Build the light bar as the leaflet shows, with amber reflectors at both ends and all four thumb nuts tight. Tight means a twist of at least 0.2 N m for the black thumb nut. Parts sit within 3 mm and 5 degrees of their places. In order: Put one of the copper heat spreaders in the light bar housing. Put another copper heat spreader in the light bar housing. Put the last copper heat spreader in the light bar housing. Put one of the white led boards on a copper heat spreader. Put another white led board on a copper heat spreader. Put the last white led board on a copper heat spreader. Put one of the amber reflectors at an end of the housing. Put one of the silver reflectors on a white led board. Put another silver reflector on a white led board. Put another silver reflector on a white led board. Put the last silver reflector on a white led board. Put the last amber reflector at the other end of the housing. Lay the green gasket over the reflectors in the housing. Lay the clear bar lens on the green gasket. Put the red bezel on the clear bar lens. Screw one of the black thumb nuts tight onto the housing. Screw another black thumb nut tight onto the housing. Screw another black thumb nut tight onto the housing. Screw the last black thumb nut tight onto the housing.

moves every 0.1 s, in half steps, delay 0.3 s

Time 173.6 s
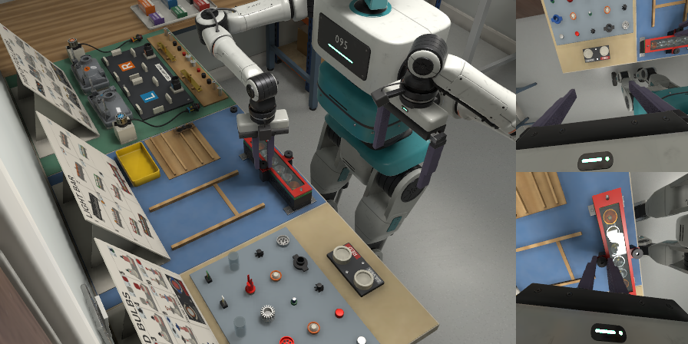C546 R498753503499600500600501510024e465684570 L571694443500600500449500586128e634661420

R500500500500618500500
R500500500500618500500
R500500500500618500500
R500500500500618502500
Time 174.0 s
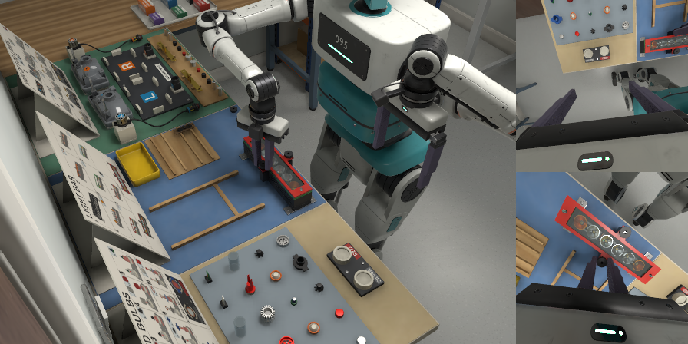C546 R498753503500600501572501430024e465686570 L571694443500600500449500586128e634661420

R500500500500620502500
R500500500500620502500
R500500500498618500500
R500500500498618500500
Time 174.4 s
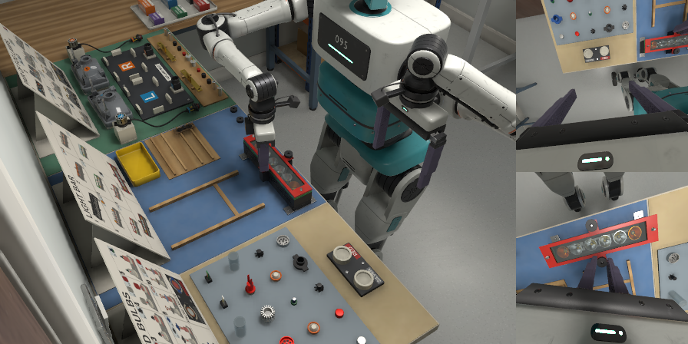C546 R498753503500600501490501400024e465688570 L571694443500600500449500586128e634661420

R500500500500618502500
R500500500500618502500
R500500500498618502500
R500500500498618502500
